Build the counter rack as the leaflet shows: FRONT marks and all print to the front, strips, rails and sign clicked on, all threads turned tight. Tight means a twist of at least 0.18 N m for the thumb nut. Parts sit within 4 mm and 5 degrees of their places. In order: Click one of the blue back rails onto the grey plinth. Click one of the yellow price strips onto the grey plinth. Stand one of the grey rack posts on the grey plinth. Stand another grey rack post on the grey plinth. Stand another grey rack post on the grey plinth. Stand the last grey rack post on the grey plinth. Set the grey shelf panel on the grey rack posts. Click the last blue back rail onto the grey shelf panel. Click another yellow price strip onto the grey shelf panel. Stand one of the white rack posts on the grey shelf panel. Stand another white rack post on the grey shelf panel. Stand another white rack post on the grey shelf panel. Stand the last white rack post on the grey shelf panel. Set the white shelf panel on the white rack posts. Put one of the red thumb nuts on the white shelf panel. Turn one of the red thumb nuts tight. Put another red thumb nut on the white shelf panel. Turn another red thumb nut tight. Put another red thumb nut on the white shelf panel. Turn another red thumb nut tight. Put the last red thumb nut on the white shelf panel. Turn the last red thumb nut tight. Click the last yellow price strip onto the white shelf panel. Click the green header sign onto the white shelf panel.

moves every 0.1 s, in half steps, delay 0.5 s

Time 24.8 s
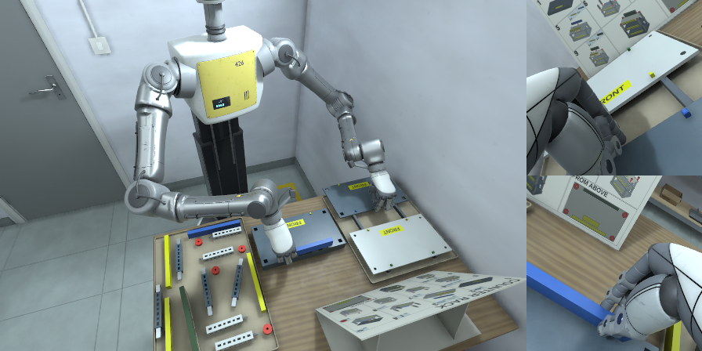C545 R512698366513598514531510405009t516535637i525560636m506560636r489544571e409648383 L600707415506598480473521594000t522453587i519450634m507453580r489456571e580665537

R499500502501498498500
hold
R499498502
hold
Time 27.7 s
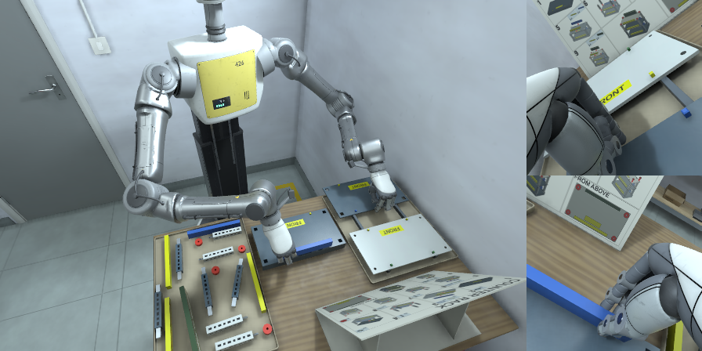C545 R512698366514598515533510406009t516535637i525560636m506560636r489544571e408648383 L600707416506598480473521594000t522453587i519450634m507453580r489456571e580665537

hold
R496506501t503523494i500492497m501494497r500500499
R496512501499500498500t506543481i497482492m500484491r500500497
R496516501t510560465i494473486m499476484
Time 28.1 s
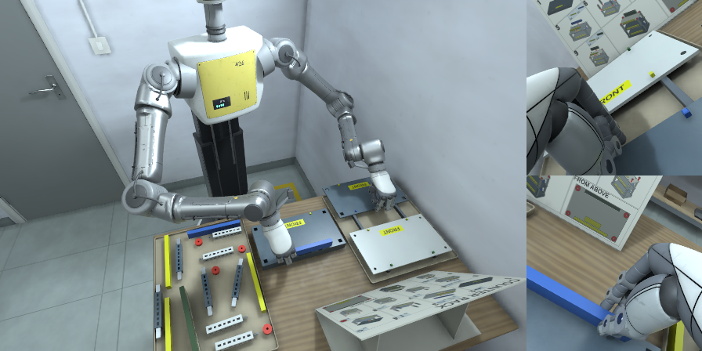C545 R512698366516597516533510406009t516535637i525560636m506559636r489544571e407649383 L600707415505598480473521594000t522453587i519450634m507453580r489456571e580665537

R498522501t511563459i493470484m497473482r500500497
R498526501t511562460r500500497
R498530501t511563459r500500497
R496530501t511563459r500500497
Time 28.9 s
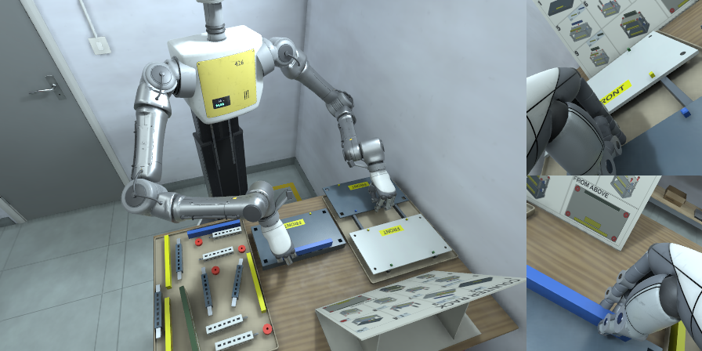C545 R512699366517597516533509406007t516536637i525560636m507559635r489544567e406649384 L600707416506598480473521594000t522453587i519450634m507453580r489456571e580665537

R497500503t511563460r500501498
Rt511563460
Rt510562460r500501499
Rt511562460
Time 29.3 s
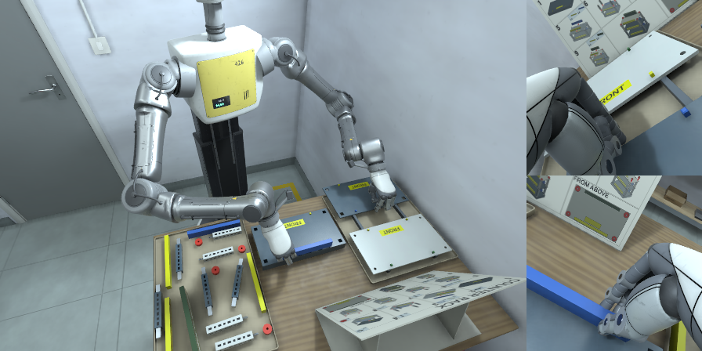C545 R512699366517597516533510406007t516536636i525559636m507559635r489545563e406649384 L600707416506598480473521594000t522453587i519450634m507453580r489456571e580665537

Rt510562460
Rt506545479i498489495m499492495
Rt500506497i499511501m500511499
Rt497481498i497511501m499511499
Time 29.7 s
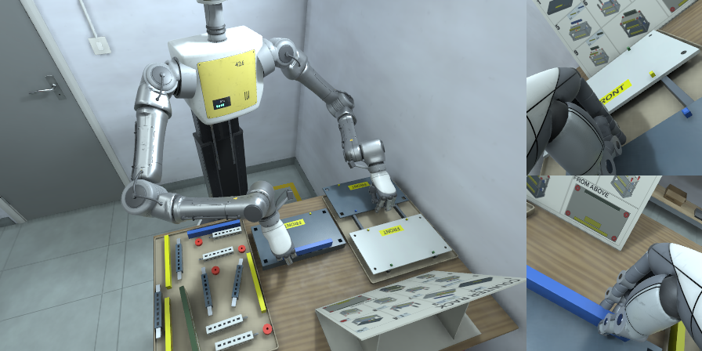C545 R512699366517597516533510406007t516536636i525559636m507559635r489546561e406649383 L601707415505598480473521594000t522453587i519450634m507453580r489456571e580665537

Rt497482497i496511499m499511498
Rt497478497i499509499m500509500
Rt499495500i502503499m501503501
Rt501505501i502499500m501499502
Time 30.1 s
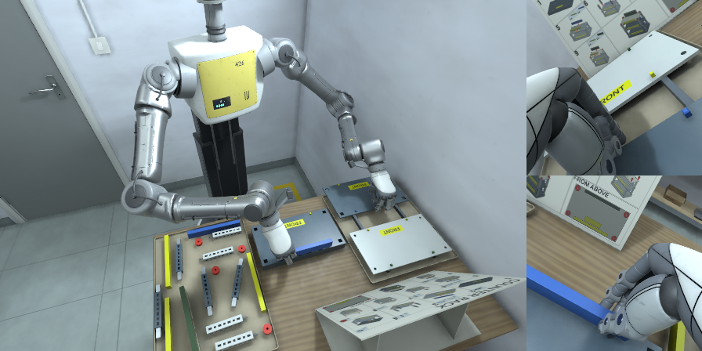C545 R512698366517597516533510406008t516537636i526561636m507561635r489546560e406649383 L600707415506598480473521594000t522453587i519450634m507453580r489456571e580665537

Rt502510501m500497501
Rt501509500
hold
hold
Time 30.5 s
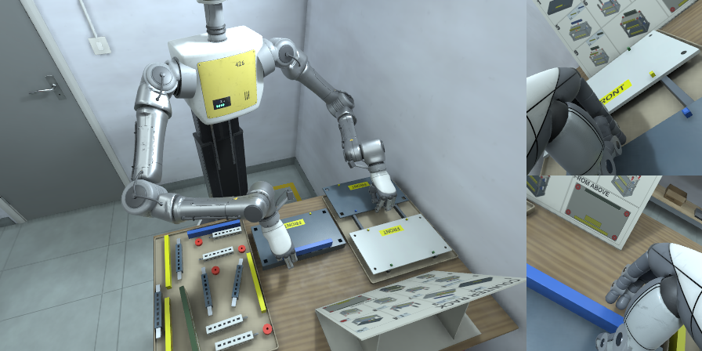C545 R512699366517597516533510406041t513518633i523575636m506575634r489546560e406649383 L601707415505598480473521594000t522453587i519450634m507453580r489456571e580665537

R498498501
Rt500501500
R498494501i501499500r500497511
R498478501t500502499i501498499m500498499
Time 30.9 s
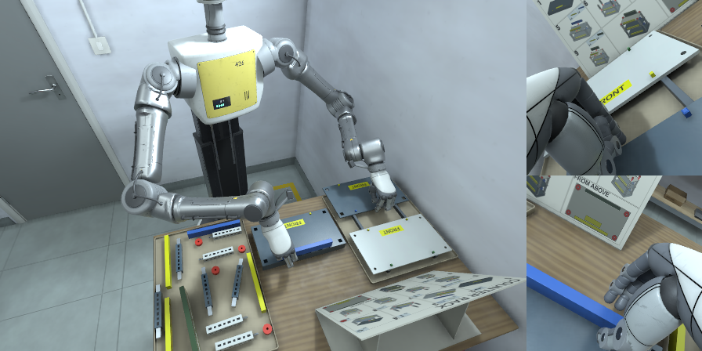C545 R512699366517597516533510406029t515527634i524573636m507572635r489546560e406649383 L600707415505598480473521594000t522453587i519450634m507453580r489456571e580665537

R493462498502500499500t500501500i501499500m500499500r500499506
R469452486508506491500r500500503e467490495
R443452471514512483500i500501500m500501500e434496501
R420458457521516479500m500501500e412494505
R410460450525520478500e407490511
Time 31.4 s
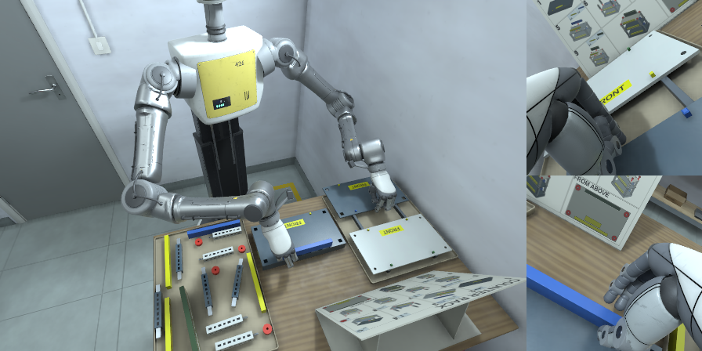C545 R512698366517597516533510406027t515529634i525572636m507572635r489544566e406649383 L600707415505598480473521594000t522453587i519450634m507453580r489456571e580665537

R407464446526524482500e414488513
R407468446525526486500e424484512
R409472446525528493500e436482511
R409474446524530497500e448480509
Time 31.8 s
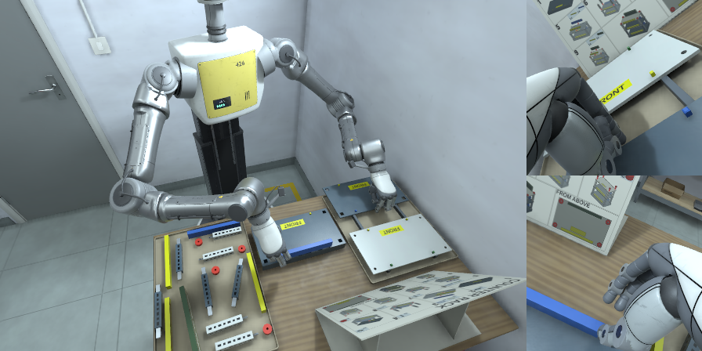C545 R505689362525594521528514405026t515530634i525571635m507571635r489543571e399646382 L601707415505598480473521594000t522453587i519450634m507453580r489456571e580665537

R411478445521532502500
R414482448519532507500
R420486449516532512500
R425492451515532516500
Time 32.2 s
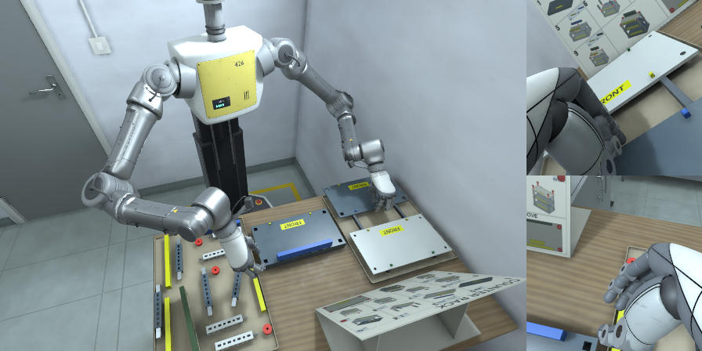C545 R486681351541586532514529405026t515530634i525572635m507572635r489543572e380643385 L600707415505598480473521594000t522453587i519450634m507453580r489456571e580665537

R430496454512532519500
R435502457508532521500e505478488
R440508459506532521500e511486488
R444512458502532522500
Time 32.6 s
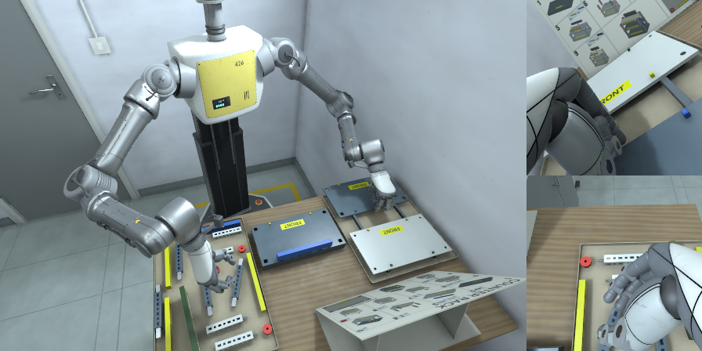C545 R468677340547581535492543410026t515530634i525572635m507572635r489543572e370638386 L600707415506598480473521594000t522453587i519450634m507453580r489456571e580665537

R448514459501530525500
R453518462499530525500
R456522465499530525500
R459524466497530524500
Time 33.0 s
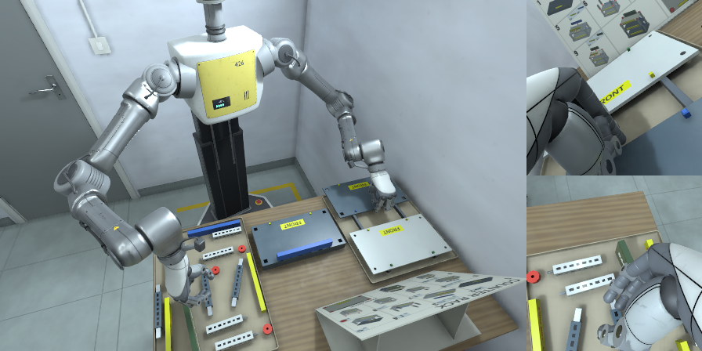C545 R453677329544584531465548419026t515530634i525572635m507572635r489543572e368632385 L600707415506598480473521594000t522453587i519450634m507453580r489456571e580665537

R463528467495530525500
R466532469493530525500
R468534470493530525500
R471536471491530526500
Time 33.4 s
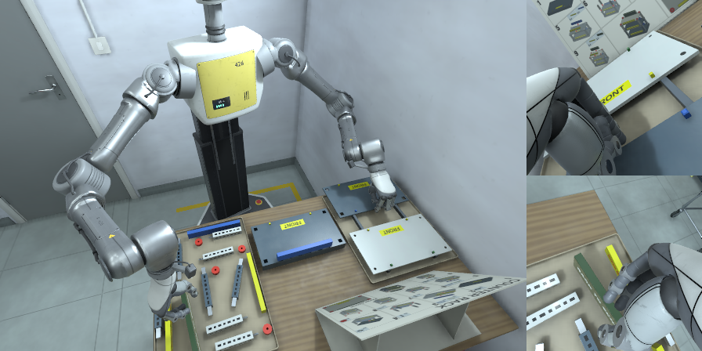C545 R442681320535591523441541431026t515530634i525572635m507572635r489543572e370629382 L600707415506598480473521594000t522453587i519450634m507453580r489456571e580665537

R476540474491530526500
R476542476490530524500e559500487
R482540480490526522500e559496487
R488536487489520518500e555498488
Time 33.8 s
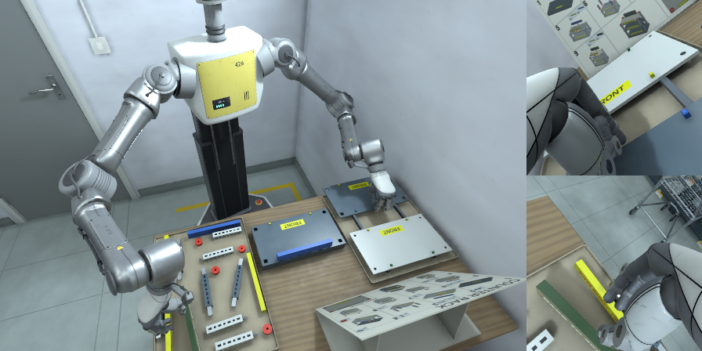C545 R434688313524596514421527445026t515530634i525572635m507572635r489543572e376628379 L600707415506598480473521594000t522453587i519450634m507453580r489456571e580665537

R494532493491514513500e548502492
R498524499495510510500e539504497
R499514502e528502496
hold
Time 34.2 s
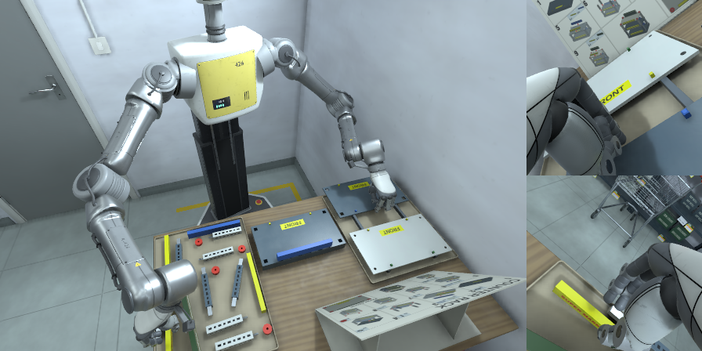C545 R427697306509599505408510463026t515530634i525572635m507572635r489543572e386628377 L600707415506598480473521594000t522453587i519450634m507453580r489456571e580665537

hold
hold
hold
hold
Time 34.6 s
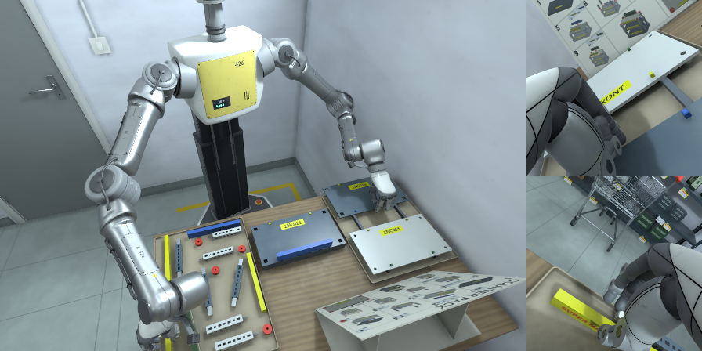C545 R426703304500600500404500472026t515530634i525572635m507572635r489543572e394628375 L600707415506598480473521594000t522453587i519450634m507453580r489456571e580665537

R501498504
hold
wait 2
R501506502
R501514502
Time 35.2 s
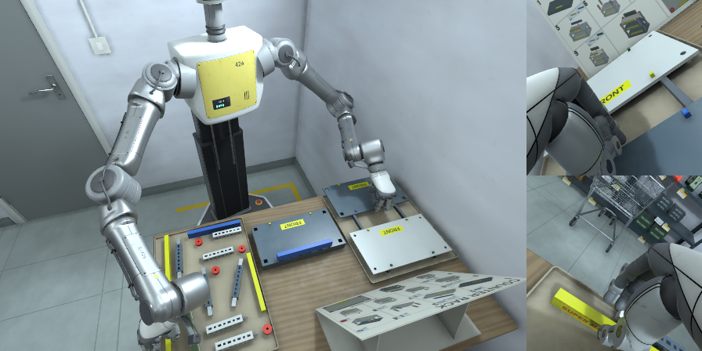C545 R426703304500600499404500472026t515530634i525572635m507572635r489543572e395628375 L600707415506598480473521594000t522453587i519450634m507453580r489456571e580665537

R501518502
R499516504
R499514504
R499510502
hold
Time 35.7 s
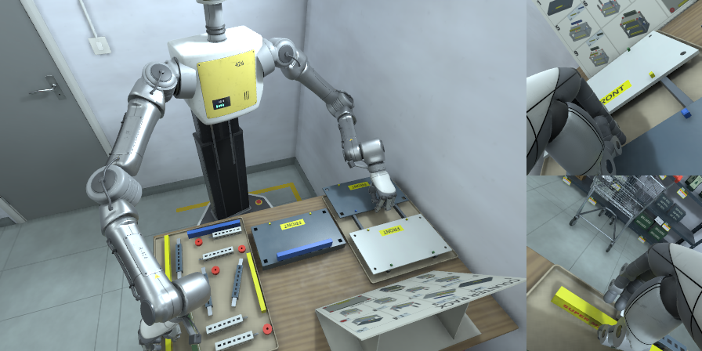C545 R426704304500600500404500472026t515530634i525572635m507572635r489543572e395628375 L600707415506598480473521594000t522453587i519450634m507453580r489456571e580665537

R499500502
hold
hold
Rt501507500i499492500m500492500
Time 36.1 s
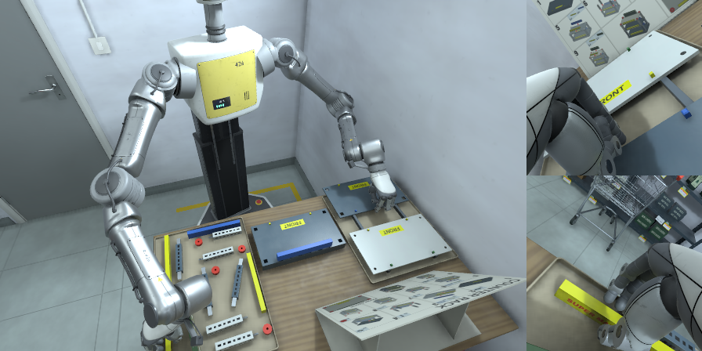C545 R427708305500600500404500472026t515530634i525572635m507572635r489543572e397630375 L600707415506598480473521594000t522453587i519450634m507453580r489456571e580665537

Rt502515500i500491501m500489500
Ri500491500m500488499
Rt502509499i499490498m500490498
Rt503514497i498485496m499486495
Rt504520494i498485495m499486494
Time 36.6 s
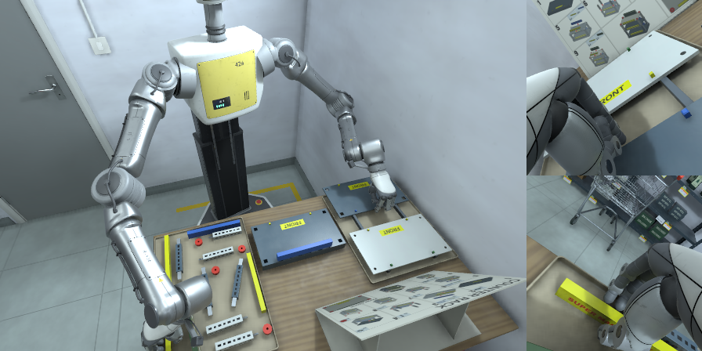C545 R426709305500600500404500472026t515530634i525572635m507572635r489543572e397630375 L600707415506598480473521594000t522453587i519450634m507453580r489456571e580665537

Rt505527490i497484494
Rt506531489i496482492m499489495
Rt507534487
Rt508537485
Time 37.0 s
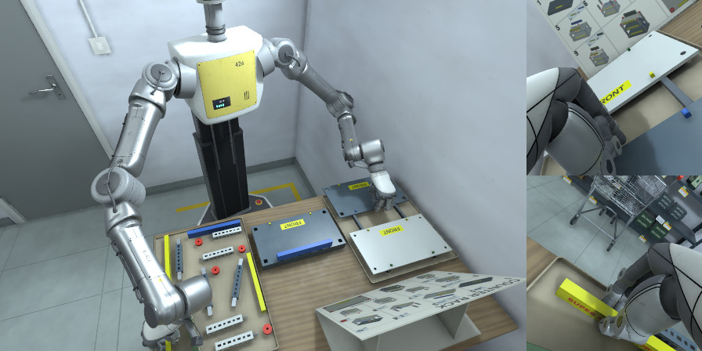C545 R426709305500600499404500472010t516537636i525563636m507562636r489543572e397630375 L600707415506598480473521594000t522453587i519450634m507453580r489456571e580665537

hold
hold
R499486502
R499470502499498498500
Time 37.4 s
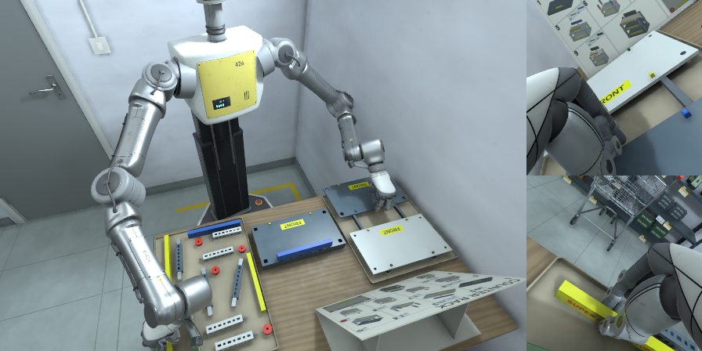C545 R426709305500600499404500472008t516536636i524560636m507561636r489543572e397630375 L600707415506598480473521594000t522453587i519450634m507453580r489456571e580665537

R502448506500492492500
R507434517500486485500
R519422536501480481500
R533422555499474477500
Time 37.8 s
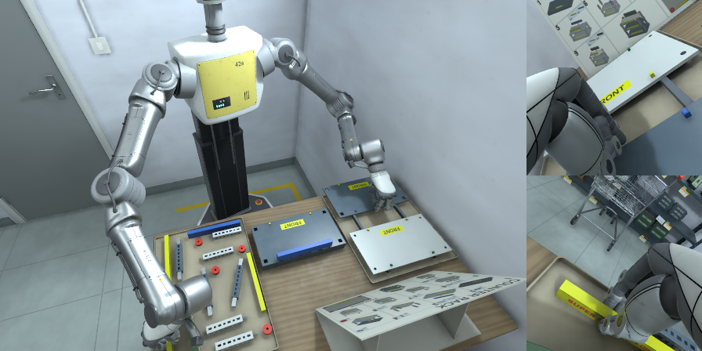C545 R427708305500600500404500472008t516537636i524561636m506561636r489543572e397630375 L600707415506598480473521594000t522453587i519450634m507453580r489456571e580665537

R548434571499470475500e436486515
R557448581497470476500
R564464588498468478500
R566474589496466478500
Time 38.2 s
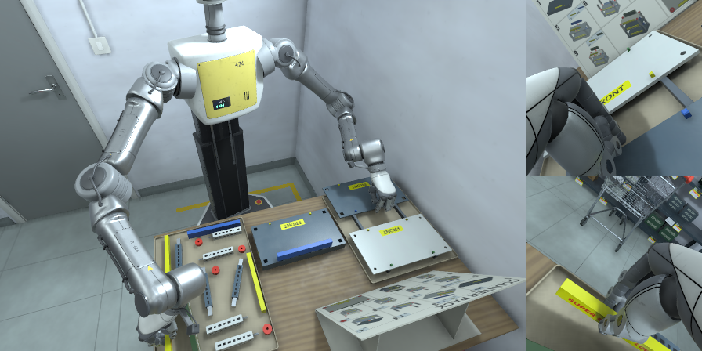C545 R428698307507600499407506465008t516537636i523561636m506561636r489543572e389626375 L600707415505598480473521594000t522453587i519450634m507453580r489456571e580665537

R568482588494466481500
R570488590494466481500
R572492589493466483500
R572494587492464486500e511524503
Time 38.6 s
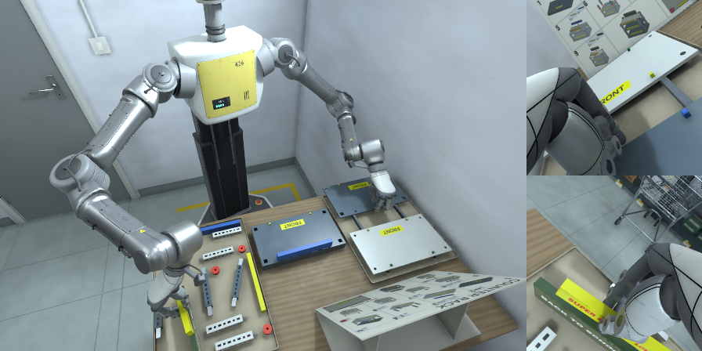C545 R439685321523597499418519446008t516537636i523561636m506561636r489543572e375622378 L600707415506598480473521594000t522453587i519450634m507453580r489456571e580665537

R574498587491464490500
R576500586489464493500
R578500585490464495500
R578502585489464499500
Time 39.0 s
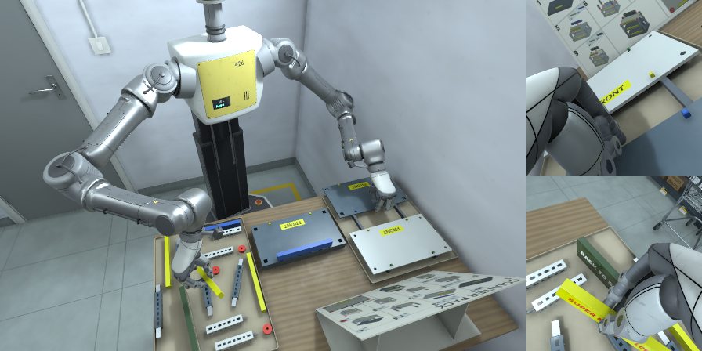C545 R454682339535593502437526427008t516537636i523561636m506561636r489543572e369622381 L600707415506598480473521594000t522453587i519450634m507453580r489456571e580665537

R579504583490466503500
R580504580489466505500
R582506580490466507500
R584506579491466511500
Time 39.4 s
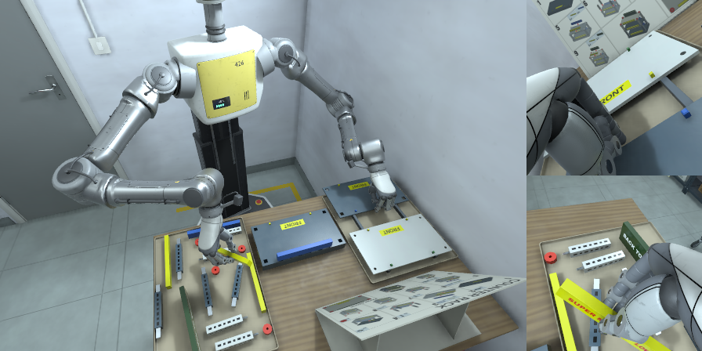C545 R470681357540591505459522411008t516537636i523561636m506561636r489543572e372626380 L600707415506598480473521594000t522453587i519450634m507453580r489456571e580665537

R584508579492466515500e612520496
R584512577491468517500
R585516577491468519500e628494502
R585520575491470519500e635470504
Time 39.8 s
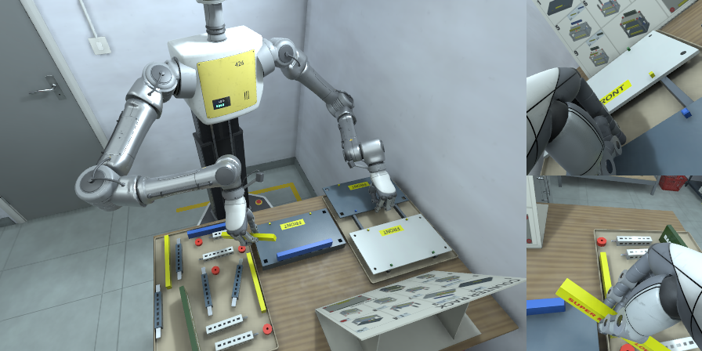C545 R487683374536593507483514403008t516537636i523561636m506561636r489543572e386631378 L600707415506598480473521594000t522453587i519450634m507453580r489456571e580665537

R581524568494472521500e634456510
R572530560496476520500e619470521
R554532547497482518500e590494528
R534534531498486513500e558512527
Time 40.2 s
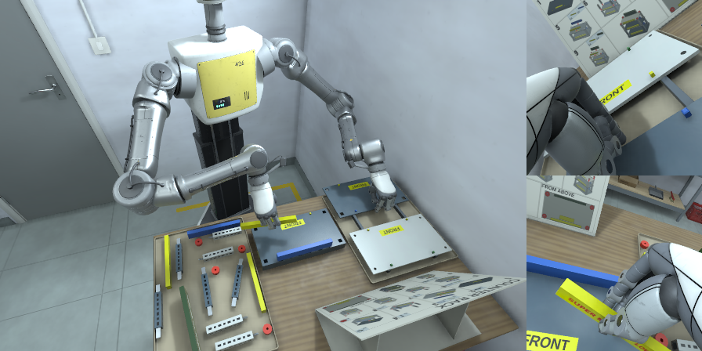C545 R505685391523597508505507400008t516537636i523561636m506561636r489543572e409634376 L600707415506598480473521594000t522453587i519450634m507453580r489456571e580665537

R515530516498490509500
R504524505499494504500
R498514501
hold
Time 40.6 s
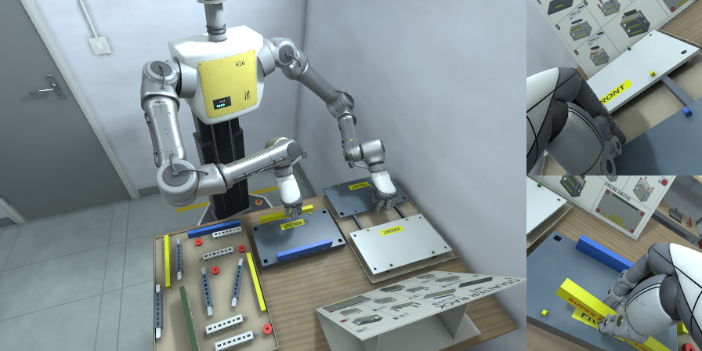C545 R521692404507600506523504403008t516537636i523561636m506561636r489543572e436628378 L601707416505598480473521594000t522453587i519450634m507453580r489456571e580665537

hold
hold
hold
hold
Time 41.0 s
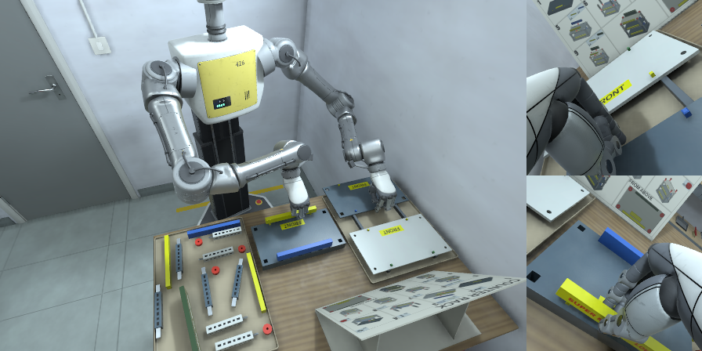C545 R524698407500600505529505404008t516537636i523561636m506561636r489543572e444630382 L600707415506598480473521594000t522453587i519450634m507453580r489456571e580665537

R496498499
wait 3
R496498501499498502500
R496498499499496502500
R496498499499496502500
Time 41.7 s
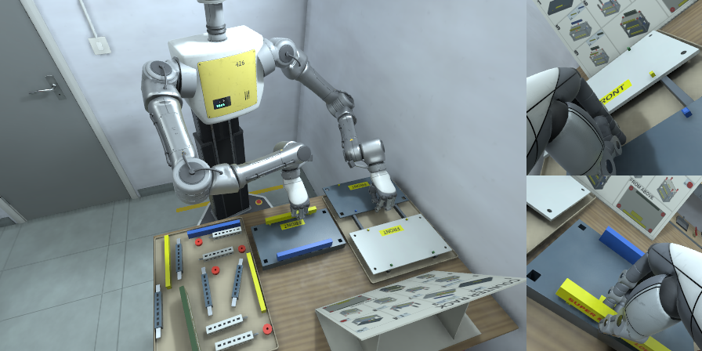C545 R524698407500600505529505404008t516537636i523561636m506561636r489543572e444630382 L601707415505598480473521594000t522453587i519450634m507453580r489456571e580665537

R496500501
R496502501
R498506501
R498508501
R498510501
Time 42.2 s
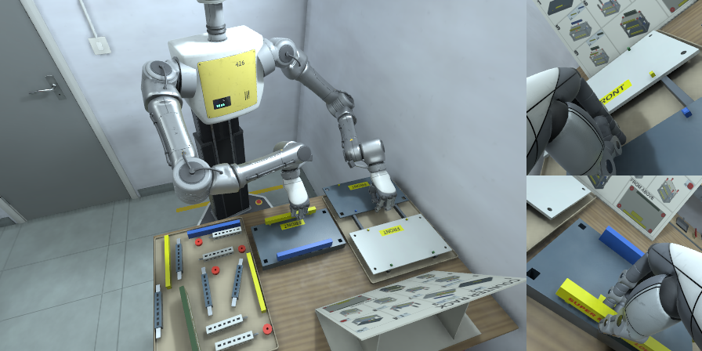C545 R524698407499600505530505405008t516537636i523561636m506561636r489543572e444630382 L601707415505598480473521594000t522453587i519450634m507453580r489456571e580665537

R496508501
R496504501
hold
hold
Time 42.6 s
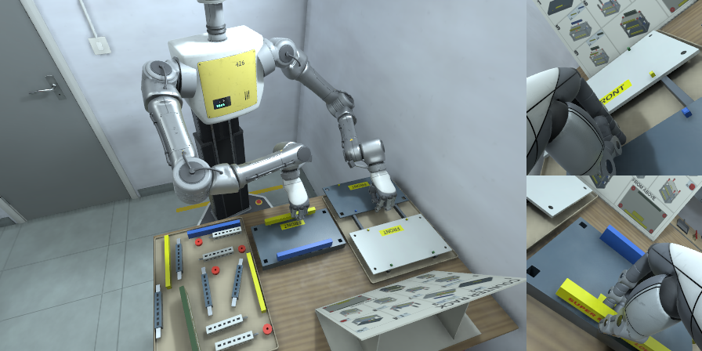C545 R524699407498600504531505405008t516537636i523561636m506561636r489543572e444630382 L601707415505598480473521594000t522453587i519450634m507453580r489456571e580665537

R496506501t502516495i501494498m500494497r500500499
R496510501t505536484i499484493m499484491r500500497
R496516501t508553468i496474487m499475485
R496522501t510558462i494470484m499472483r500500497
R496524501t510558462i494471485r500500497
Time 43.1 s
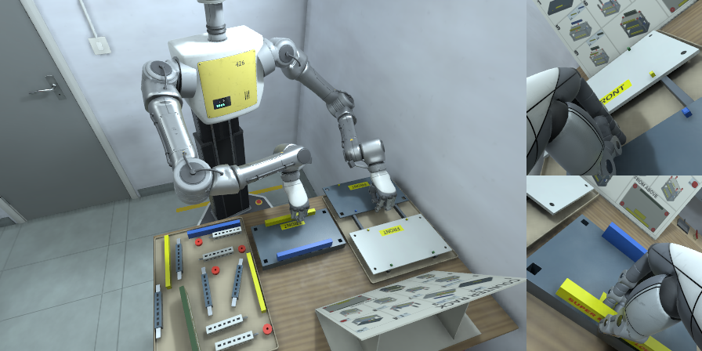C545 R524701407498600504531505405008t516537636i523561636m506561636r489543572e444631383 L601707416505598480473521594000t522453587i519450634m507453580r489456571e580665537

R496528501t510557462r500500497
R498530501t510557462r500500497
R498528501t509557462r500501497
R496520501t510557462r500501497
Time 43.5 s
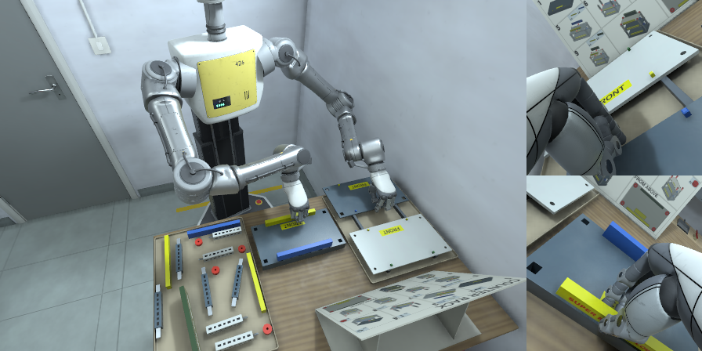C545 R524702407499600504531504405007t516538636i526561636m505561635r489543569e444631383 L600707416506598480473521594000t522453587i519450634m507453580r489456571e580665537

R496512501t510558462r500501497
R496506501t510557462
R496500501t510558462r500501498
R496500501t510558462
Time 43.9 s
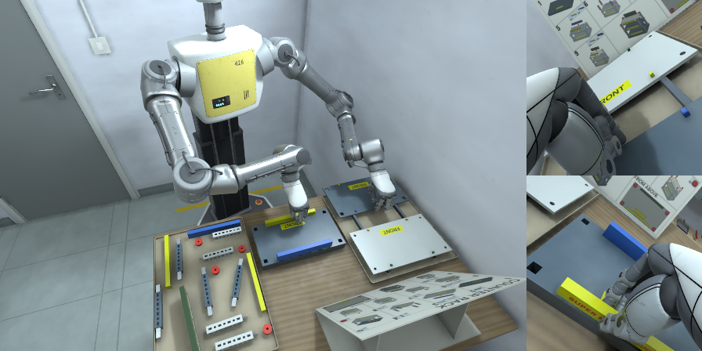C545 R524702407499600504531504405007t516538635i525561636m506561635r489543565e444631383 L600707416506598480473521594000t522453587i519450634m507453580r489456571e580665537

Rt510558462r500502499
Rt510558462
Rt510558462
Rt505540481i498490496m500491495
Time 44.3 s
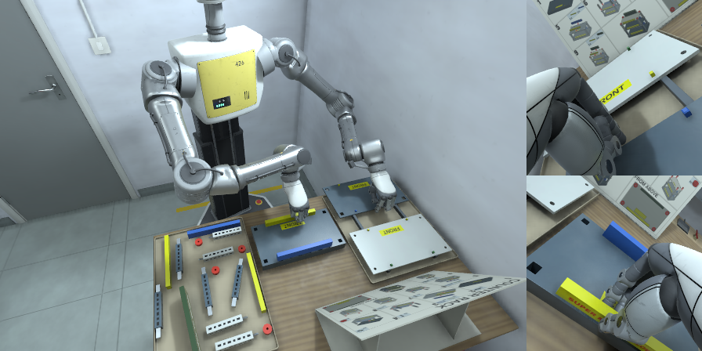C545 R524701407498600504531504405007t516538635i525561636m506561635r489545562e444631383 L601707415505598480473521594000t522453587i519450634m507453580r489456571e580665537

Rt499500498i499511500m500511499
Rt497480498i498511500m499511499
Rt497481497i498511499m498511498
Rt497481498i500505500m499507500
Rt500499500i501500500m501500501
Rt501507502i501497501m501497502
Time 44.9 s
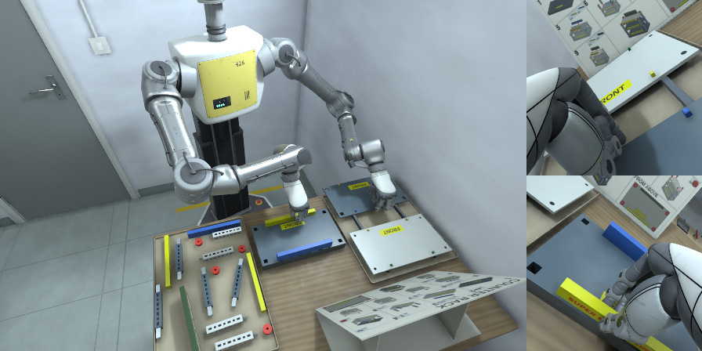C545 R524701407498600504531504405007t516538635i525562636m506561636r489547560e445630383 L601707416505598480473521594000t522453587i519450634m507453580r489456571e580665537

Rt502511502i501497500
hold
R498498501
hold
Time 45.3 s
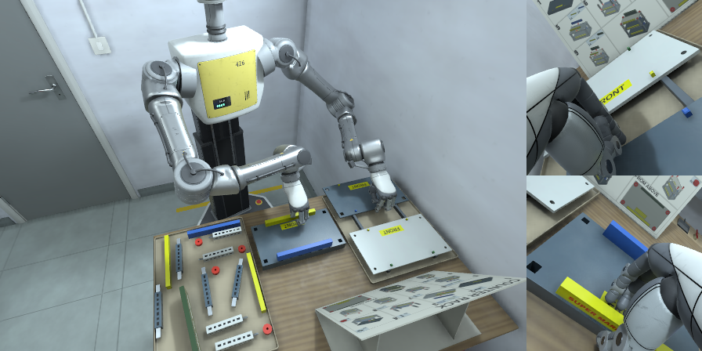C545 R524702406498600504531505405038t514520633i523574635m505574634r489547560e444631383 L601707415505598480473521594000t522453587i519450634m507453580r489456571e580665537

hold
R496478501t500499500i501502500m501501500r500498508e499496498
R493460498m501502500e493486492
R475458472r500499507
